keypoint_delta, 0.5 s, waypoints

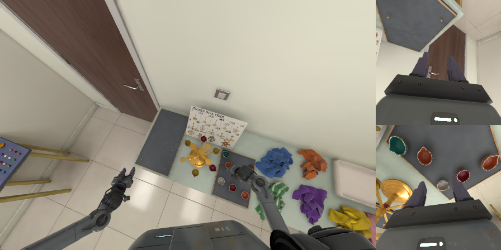R 307 927 0, 0 100 0, 64 0 -77, 62. L -370 838 20, -6 74 67, -100 0 -10, 47. Base. Head -6 69. Camera 1078, 0 93 36, 100 0 0

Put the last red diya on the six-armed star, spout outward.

R528575402522500513476500486 L500500500 B500500500 E501500
